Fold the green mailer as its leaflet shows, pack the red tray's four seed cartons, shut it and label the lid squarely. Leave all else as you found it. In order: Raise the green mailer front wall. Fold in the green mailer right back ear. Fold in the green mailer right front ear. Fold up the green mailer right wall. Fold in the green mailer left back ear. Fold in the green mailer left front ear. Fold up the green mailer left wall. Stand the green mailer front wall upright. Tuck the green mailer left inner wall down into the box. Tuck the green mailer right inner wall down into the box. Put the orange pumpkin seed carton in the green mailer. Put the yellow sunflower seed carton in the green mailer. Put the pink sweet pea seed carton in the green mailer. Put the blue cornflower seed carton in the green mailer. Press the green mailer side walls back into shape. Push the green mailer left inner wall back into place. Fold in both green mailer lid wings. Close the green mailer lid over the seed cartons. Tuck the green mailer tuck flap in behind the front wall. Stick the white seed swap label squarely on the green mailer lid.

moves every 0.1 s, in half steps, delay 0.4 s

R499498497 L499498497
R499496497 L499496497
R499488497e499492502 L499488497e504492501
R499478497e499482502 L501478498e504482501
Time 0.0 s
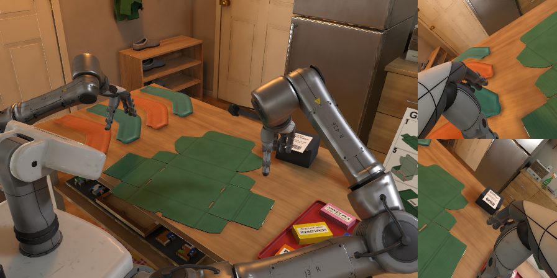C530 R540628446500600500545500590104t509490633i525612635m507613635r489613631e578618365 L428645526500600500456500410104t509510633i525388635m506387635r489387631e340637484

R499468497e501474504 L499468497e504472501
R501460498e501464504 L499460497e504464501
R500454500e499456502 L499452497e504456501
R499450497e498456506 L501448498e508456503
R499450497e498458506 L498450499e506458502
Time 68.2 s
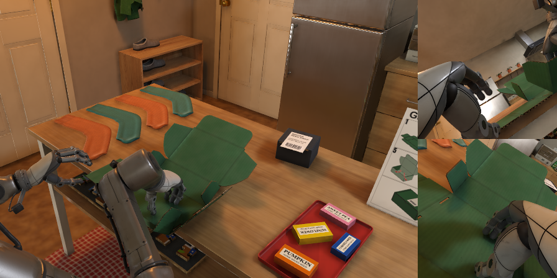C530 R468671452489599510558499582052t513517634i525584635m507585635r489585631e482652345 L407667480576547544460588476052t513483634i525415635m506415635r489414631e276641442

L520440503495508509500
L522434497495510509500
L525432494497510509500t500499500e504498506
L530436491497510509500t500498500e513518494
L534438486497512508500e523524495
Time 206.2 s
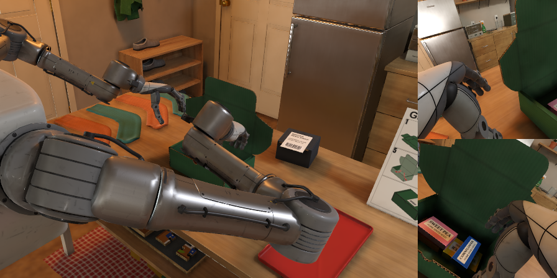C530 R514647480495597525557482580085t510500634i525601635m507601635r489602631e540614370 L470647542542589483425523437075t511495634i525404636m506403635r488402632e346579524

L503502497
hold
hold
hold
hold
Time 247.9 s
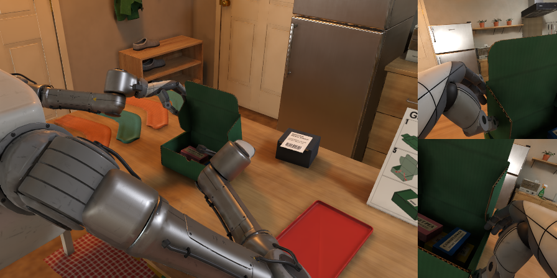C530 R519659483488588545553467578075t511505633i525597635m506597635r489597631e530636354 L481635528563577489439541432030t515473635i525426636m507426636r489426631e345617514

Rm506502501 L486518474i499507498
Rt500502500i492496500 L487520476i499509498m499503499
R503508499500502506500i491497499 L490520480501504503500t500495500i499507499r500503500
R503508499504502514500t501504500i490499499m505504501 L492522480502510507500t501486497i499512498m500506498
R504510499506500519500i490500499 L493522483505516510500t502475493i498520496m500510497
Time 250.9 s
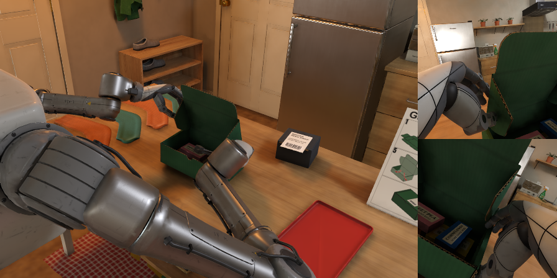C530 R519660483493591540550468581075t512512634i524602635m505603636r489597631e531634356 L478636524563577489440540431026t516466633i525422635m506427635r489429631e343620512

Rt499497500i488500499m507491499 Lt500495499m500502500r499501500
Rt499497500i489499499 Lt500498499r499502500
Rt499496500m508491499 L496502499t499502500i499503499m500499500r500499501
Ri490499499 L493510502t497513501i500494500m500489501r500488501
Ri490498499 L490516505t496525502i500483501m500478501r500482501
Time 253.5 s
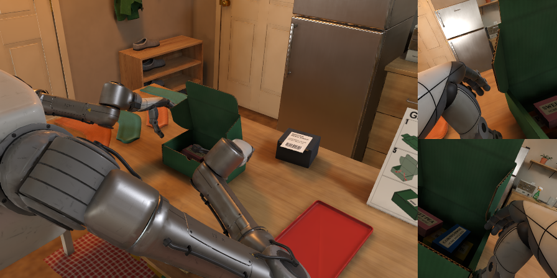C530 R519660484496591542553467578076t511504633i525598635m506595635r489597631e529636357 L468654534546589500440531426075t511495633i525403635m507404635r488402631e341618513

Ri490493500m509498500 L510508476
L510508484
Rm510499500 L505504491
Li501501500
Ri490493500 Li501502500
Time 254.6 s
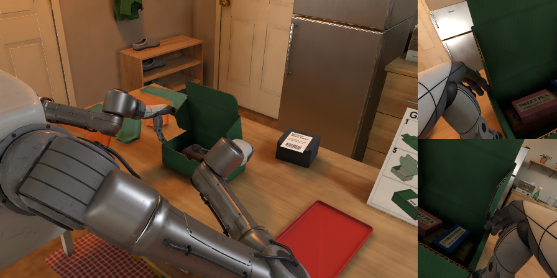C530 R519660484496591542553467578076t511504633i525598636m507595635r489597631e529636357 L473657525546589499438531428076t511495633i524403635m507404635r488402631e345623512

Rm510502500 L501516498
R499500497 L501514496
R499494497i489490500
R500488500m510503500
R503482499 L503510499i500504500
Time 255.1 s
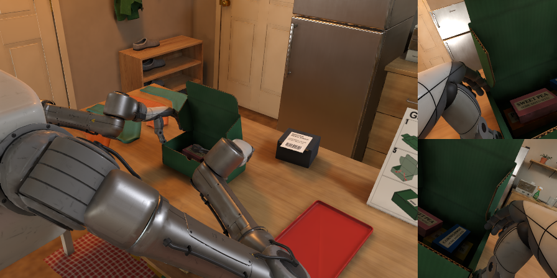C530 R519660484496591542553467578076t511504633i525598635m507595635r489597631e529636357 L474658524546589500439532427075t511495633i525403636m507404635r488402631e346625511

R515476493m510507500
R536472483502500501500e523468476 Li499505500
R558468472507498504500m510508500 Li498507500
R578464463512494508500i491494499m510509500
R568470468511494510500i491495499m509511501 Li499500500
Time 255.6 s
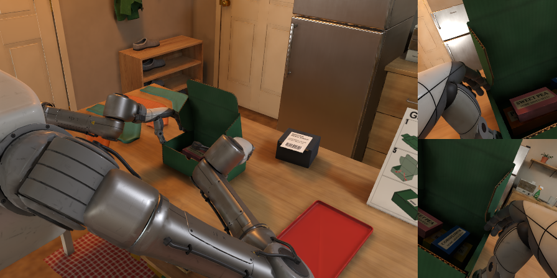C530 R519658483495591541553468579073t511504633i525595636m507592635r489597631e530635358 L474659524547588500439533428077t511495633i526401635m507404635r488402631e346627510

R534482482i494498499m506508500 Li500497500
R508496496504500501500i501503499m500503500
Ri504503499m498501500
Ri504503500m497500500
R497498497m497498500
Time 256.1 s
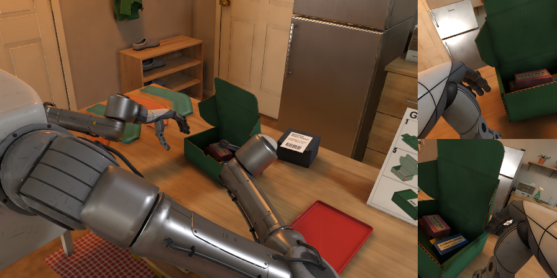C530 R533651477489588546551466579073t511505633i521593636m510595635r489597631e536625346 L474660524546589499439531428074t511495633i525406635m507404635r488402631e346627510

Rm497499500
Rm499499500
R503498497t501506500i500496500m500497500r500497500 L496492501504508501500t501495500i500504500m500504500r500503500
R512496489t501509500i500492500m500493500r500493500 L495484502507522504500t501491500i500508500m500507500r500507500
R520496484t502511500i500489500m500490500r500490500 L495476502511530506500t502489500i500511500m500510500r500510500e491436531
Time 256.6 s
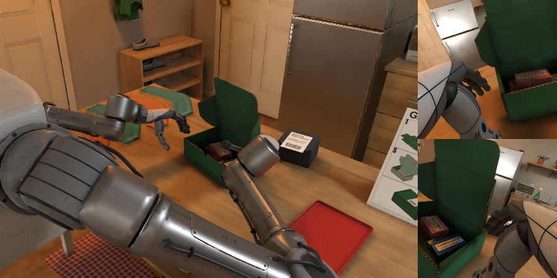C530 R534650477488588547552465578076t511505633i525597635m507597635r489597631e536625345 L474660524546589499438531428075t511495633i525404635m507404635r488402631e346626510

R522496480t502511501i500489500m500489500r500489500 L496472501511534506500t502489500i500511500m500511500r500511500e493428533
R519492477499502497500t501504500i500495500m500495500r500495500 L496474501510536508500t502489500i500511500m500511500r500511500
R510488470498502495500t500503500i500496500m500495500r500495500 L497476501512536508500t501490501i500506500m500510500r500511500
R500484464496504492500i500499500m500499500 L499478502513534506500t500497500i500505500m500505500r500505500
R487480457496506488500t500510499i500494499m500497499 L500482500511534506500t500499500i500504500m500504500r500504500
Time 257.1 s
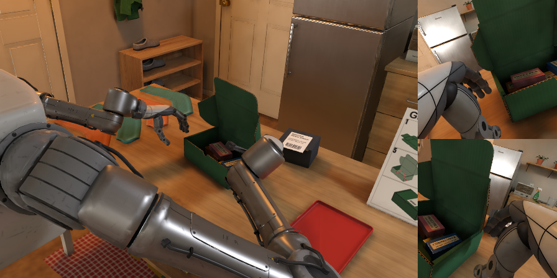C530 R538650475488588547552465578058t513514633i525588635m506589635r489589631e537624343 L473657525543590498427533440057t513486633i525413635m507412635r488411631e345619514

R474480459494508485500t500501500i500499500m500499500e500494483 L502486501510534508500i499500500m499500500
R462482468493510485500t500505500i500496500m500498500e499498497 L504486501512534508500t500491499i499504500m500502500
R453486477491510482500t499497501i500502501m500500501 L506488500512534508500t500501500i500501500m500501500
R447490488491508482500i500501500 L508490503510534508500t500501500i501500500m501500500
R442492495491508482500 L508492501510536508500t500502501i501499500m500500501
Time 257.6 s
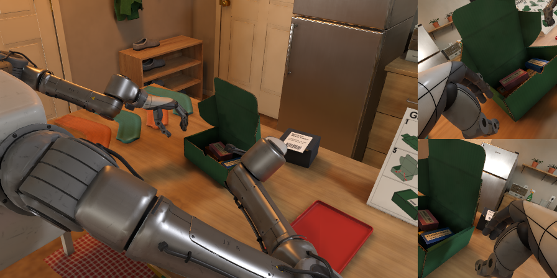C530 R538646466496589545552463577043t514522633i525580635m506582635r489582631e538621336 L473652525535593495410532470037t514477634i525423635m507424635r488422631e345601520

R441492499493508485500 L509490499511534506500
R442492501493508485500 L509490499513534506500
R442494508493508485500 L509492499512534508500m500500499
R444496515493508485500e488524578 L510492501512532508500
R449498525494508487500e486520584 L511494499512532508500
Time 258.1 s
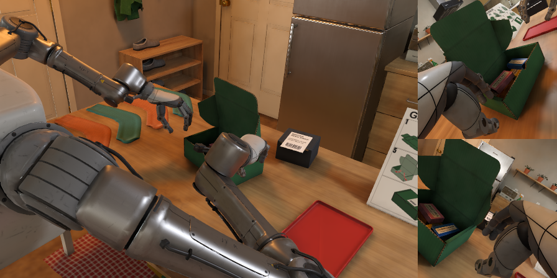C530 R528644462512591539553461575045t514521634i525581635m506582635r489582631e536624340 L475651526528596495404528500035t514476634i525424635m507424635r488423631e355577525

R453500532494506487500 L510496497511534510500e595446471
R455500537495504490500 L510496495513534511500e581468475
R457500538495504490500 L512500496514534509500e569488479
R460500537495506490500 L515502493512534508500e563500482
R459500539497506490500 L518504489510534508500e560510485
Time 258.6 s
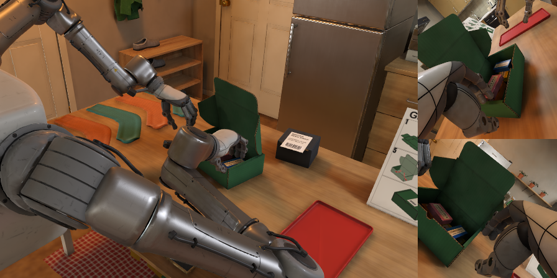C530 R513643465528590532553457573045t514520634i525581635m506582635r489582631e533631357 L478649526521598498409521535034t514474634i525424635m507424635r488423631e378550521

R459502539496504492500 L519506488512534508500e555518487
R469502529496502494500 L521508488512534508500e555524487
R485498514 L521508488512534508500e551528488
R496498501501500498500 L517506489508526507500e539526490
L509500493
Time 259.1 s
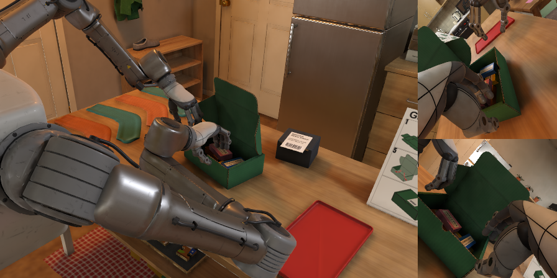C530 R503643476538589527553455572045t514520634i525581635m506582635r489582631e526635377 L482650525515599504423509563034t514474634i525424635m507424635r488423631e394546516

L501498496500504500500
hold
L498498499
L500512500t501496500i500503500m500503500r500504500
L502536501t501494500i500505500m500504500r500505500e502550511
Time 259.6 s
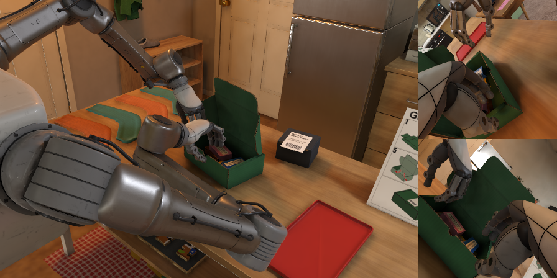C530 R501643479540588525552455573045t514520634i525581635m506582635r489582631e523635384 L486651523510599509438500579034t514474634i525424635m507424635r488423631e404550513

L502552501m500504500r500505500e496570518
L501552503t501495500i500505500m500504500r500505500e497568514
L500536500t501496500i500505500m500504500r500505500e499550508
L499514497t501496500i500505500m500504500r500505500
Lt501496500i500505500m500504500r500505500
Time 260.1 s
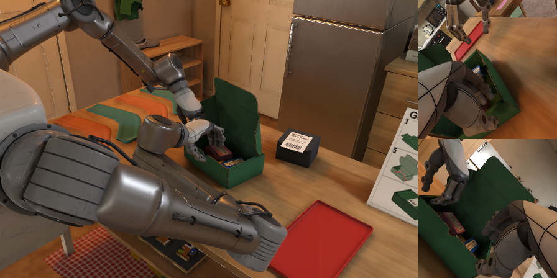C530 R501643478540588526552455573045t514520634i525581635m506582635r489582631e523635384 L487656524511599508439500579027t515470634i525427635m507427635r489427631e404554514

Lt501496500i500505500m500504500r500505500
Lt501496500i500505500m500504500r500505500
Lt501496500i500505500m500504500r500505500
L493500496t501496500i499500500m500504500r500506500
L485500488500496500500t500501500m500504501r500500499
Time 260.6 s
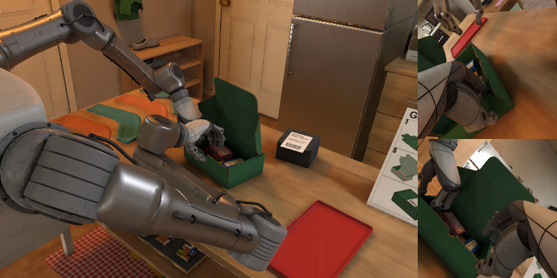C530 R500643478540588526552455573045t514520634i525581635m506582635r489582631e523635384 L487663524511599508439500579014t516464634i525435635m507433635r489435631e402563517

R499500504 L476498483500492500500m500505500e473498510
R499502516 L472498478500492500500t501492498i500505499m500501499r500503499e461504514
R497504527 L468498476500490500500t502480494i499511497m500503498r500502499e461502514
R497504528 L465498473500488500500t503471488i498516494m499505496r500503499
R497506528 L464498471500488500500t503472488i497516493m499508496r500504498
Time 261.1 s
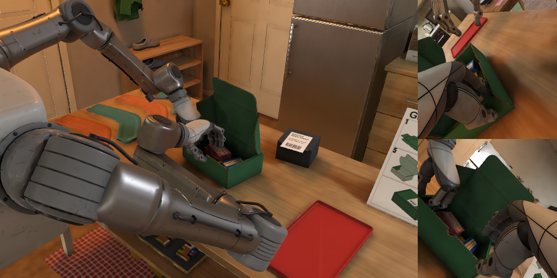C530 R501643479540588526552455573045t514520634i525581635m506582635r489582631e523635384 L486663523511599508438500578008t516462635i525437636m507438636r488439632e401562517

R497506527 L464498471500490500500t503472488i497518493r500504499
R499506527 L466498471500490500500t503473488m500508496
R499506527 L469498474500490500500t503473488
R498506529 L472498476500492500500t503473488
R497504527 L476498479500492500500t503473488
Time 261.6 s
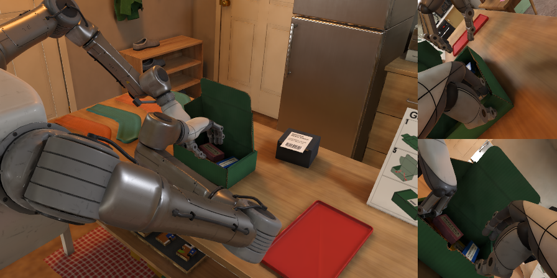C530 R500645486540588525552455573045t514520634i525581635m506582635r489582631e521635388 L476663517510599510430500571004t517459634i525438636m506439635r488440631e390559520

R497504520 L482498483t503473488
Lt503473488
Lt503473488
R501498496 Lt503473488i496518492
L501498498500500500500t503473488
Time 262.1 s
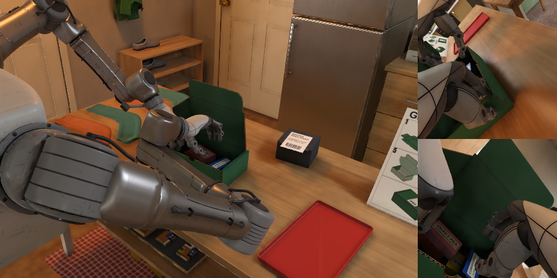C530 R500647493540588525552455573045t514520634i525581635m506582635r489582631e518634393 L470663512509599511424500565004t517459634i525439636m507439635r488440631e382557522

Lt503473488i497518492
Lt502473488
Lt502473488
L501498498t502473488
Lt502473488r501504499
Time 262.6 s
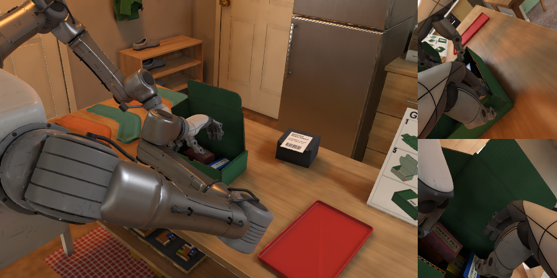C530 R500647495540588525552455573045t514520634i525581635m506582635r489582631e518635394 L469663511509599511424500565004t517459634i523439636m507439635r488440631e381557522

Lt502473488
Lt502473488
R502500501 Lt502473488
R509516518500496500500 Lt502473488m499507497
R517532536500490500500e506492500 Lt502473488
R520542539500488500500e507494498 Lt502473488
R521544532502490501500e503500499 Lt502473488
R515544524e496506499 Lt502473488
R511542517 Lt502473488
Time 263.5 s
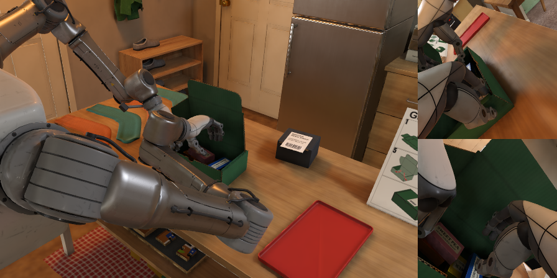C530 R501649496540588526551455573045t514520634i525581635m506582635r489582631e518634394 L469663511509599511424500565004t517459634i524439636m507439635r489441631e381557522

R506536506 Lt502473488r500504498
R502526501 Lt502473488
R496512499 Lt502473488
R495510502t500497500 Lt502473488
R494510506 Lt502473489
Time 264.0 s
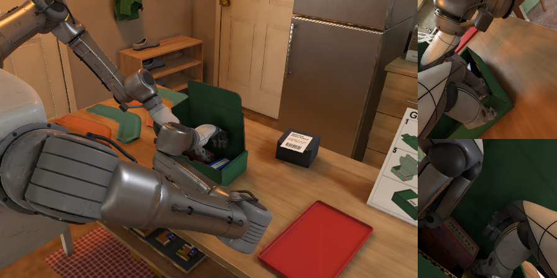C530 R505662505538588528547455576045t514520634i525581635m506582635r489582631e518635394 L469663511509599511424500565004t517459634i524439636m506439635r489441631e381557522

R493508508t499494501 Lt502473489
R492508506 Lt502473489
R492506506t499492501 Lt502473488
Lt502472488
Rt498490501 Lt501472488
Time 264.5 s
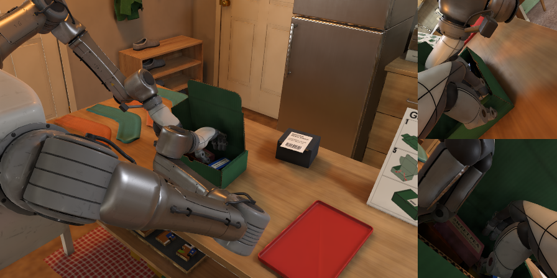C530 R505664505538588528546455577041t514524633i525581635m506582635r489582631e517636394 L469663511509599511424500565004t517459634i524439636m506440635r489441631e381557522

Rt498490501 Lt501473489
Rt498489501 Lt501473489
Rt498488501 Lt501473488
R501504496t498487501 Lt501473488
R504500495t498487501 Lt501473488
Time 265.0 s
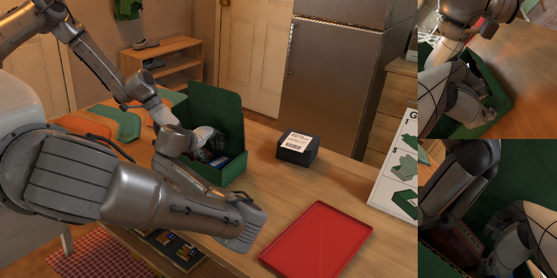C530 R503663507538588528546455577042t514524633i525581635m506582635r489582631e516636395 L469663511509599511424500565004t517459634i524439636m506440635r489441631e381557522

R503492491t498487501 Lt501473489
R503482486t498487501 Lt501473489
R496462480e514486496 Lt501473489
R491444471501498503500t500501500e521482495 Lt501473489
R491434459504496508500t501508499e529484476 Lt501473488
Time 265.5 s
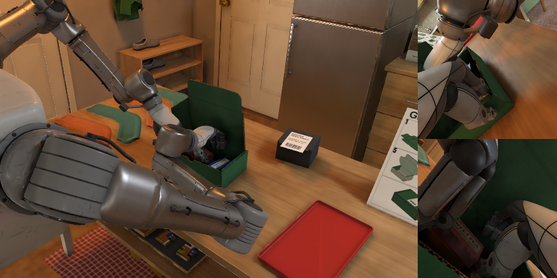C530 R504663507538588528546455577045t514521634i525581635m506582635r489582631e516636395 L469663511509599511424500565004t517459634i524439636m506440635r489441631e381557522

R496434444507492515500t502509499e535488455 Lt501473488
R511440432510488520500t501507500e544490426 Lt501473488
R524452424512486525500e548492402 Lt501473489
R536460421514486528500e549488383 Lt501473489
R539468425514486526500e541484381 Lt501473489
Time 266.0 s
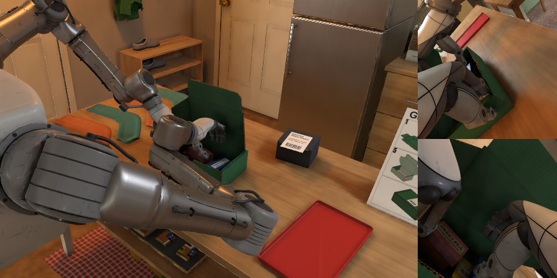C530 R503651499534589531546455576051t513515634i525582635m506582635r489582631e520634392 L469663511509599511424500565004t517459634i524439636m506440635r489441631e381557522

R525480452509490518500 Lt501473488
R509492480504496508500 Lt501473488
Lt501473488
Lt500473489
Lt500473489
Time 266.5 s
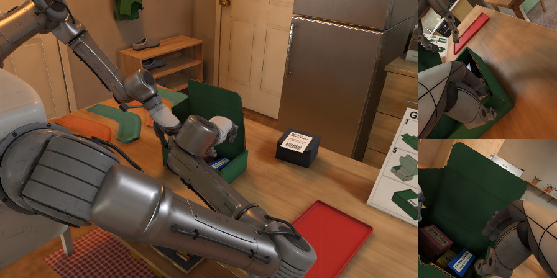C530 R509641481510589544546457577046t514520635i525582635m506582635r489582631e532630366 L469663511509599511424500565004t517460634i524439636m506440635r489441631e381557522

Lt500473489
Rt500503500i500497500m500497500r500497500 Lt500486495i499509496m500503498r500502499
Rt501508499 Lt500499500i500499500m500500501r500499500
Rt500502500i500500501m500499500r500499500 Lt500501500m500499500
Rt500503499i500499500m500499500r500499500 Lr500499500
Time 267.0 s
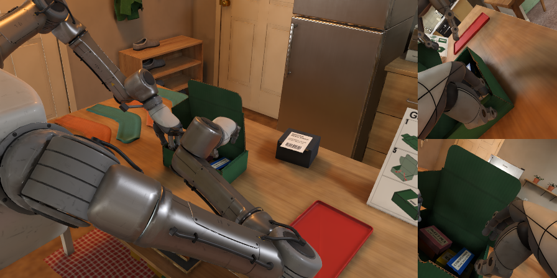C530 R509640481508589545547457577046t514520635i525582635m506582635r489582631e533630362 L469663511509599511424500565004t517460634i524439636m506440635r489441631e381557522

Rt500498500 Lt500500499i500499500m500499499r500499500
Lt500500499m500499500r500499500
Lt499504500i500495500m500495500r500495500
Rt500499500 Lt499509499i500492499m500492500r500491500
Lt498511500i500490500m500489500r500488500
Lt498511500i500490500m500488500r500489500
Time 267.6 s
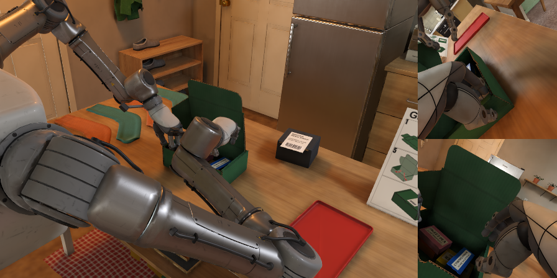C530 R509640480508589545547457577038t514525634i525579635m506579635r489580631e533630362 L469663511509599511424500565008t516462635i525437636m506438635r489440631e381557522

Lt499508500i500492500r500490500
hold
hold
hold
hold
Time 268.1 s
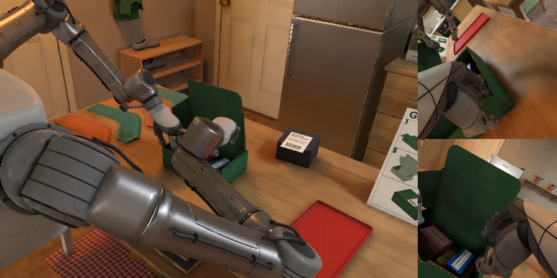C530 R509640481508589545547457577039t514523634i525579635m506579635r489579631e533630362 L469663511509599511424500565030t515473634i525426636m506426635r489427631e381557522

hold
L499484497
L498458495
L491442495498496499500
L481442500495490496500
L469454504490482492500
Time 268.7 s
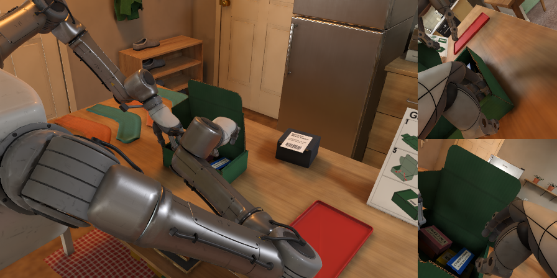C530 R509640481508589545547457577040t514523634i525579635m506579635r489579631e533630362 L469663511509599511424500565039t514477634i525421635m506422635r489421631e381557522

L460468512484474490500
L457480515482470490500
L460484518483468488500
R508498488501498503500 L466484520483468488500
R527498471504496508500 L471482524481468487500
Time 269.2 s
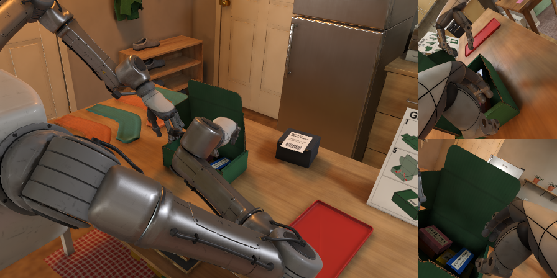C530 R509640480508589545547457577040t514523634i525579635m506579635r489579631e533630362 L465650511512599507418506557039t514477634i525421635m506422635r489421631e372549521

R540498459507494511500 L476482526483470488500
R545496454508494513500 L478484526483470488500
R549496457508494513500 L480486527483468488500
R550496464508492513500e513466431 L482486528483468488500
R553494474507492515500e514460446 L490484530483468488500
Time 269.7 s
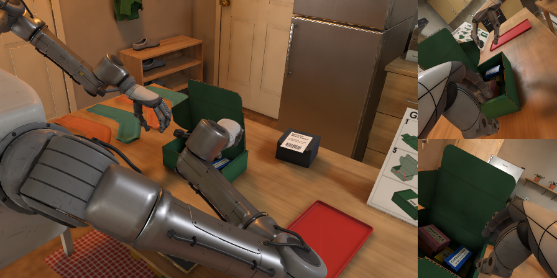C530 R512640477504589546547458578040t514523634i525579635m506579635r489579631e534629357 L456646517522597495407523529039t514477634i525421635m506422635r489421631e350556522

R558492486507492515500 L497484528483468488500
R556488502508492513500 L507486528483468488500
R551486518506494513500 L516486527484470486500
R542484531506494513500 L526484528484468486500
R532486543507494511500 L533484528483468488500
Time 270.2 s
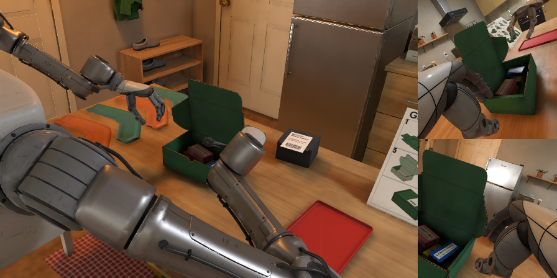C530 R525639469489585552547458578040t514523634i525579635m506579635r489579631e537622338 L452641524534593488406534497039t514477634i525421635m506422635r489421631e334567520

R525486549505496510500 L537484528483468488500
R520486551506496508500 L540484526486468487500
R514486551506496508500 L544484526486468487500
R510488552 L551486524484468486500
R504490554501500503500 L559486520483468488500
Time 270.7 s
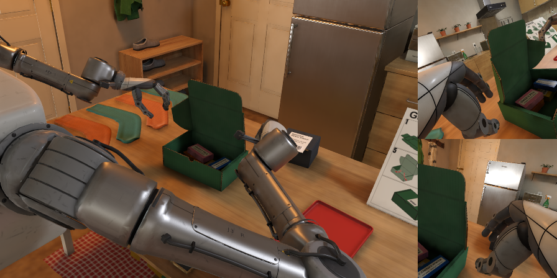C530 R536636477476580555546459579040t514523634i525579635m506579635r489579631e541615339 L459637532548587485416540465039t514477634i525421635m506422635r489421631e329583518

R499490557502500501500 L562488515485470488500
R498492544 L552490509491478490500
L527494501
R498496499
hold
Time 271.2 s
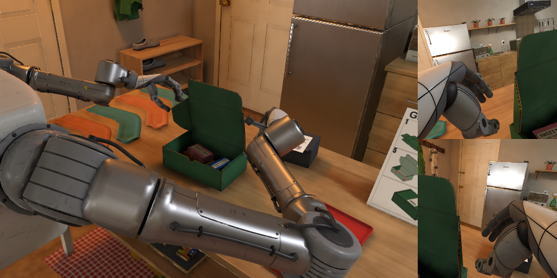C530 R539633492470577557546460579040t514523634i525579635m506579635r489579631e543612353 L472634539560579488434540436039t514477634i525421635m506422635r489421631e336601518

hold
R498500499 L501498498
hold
R498500499
hold
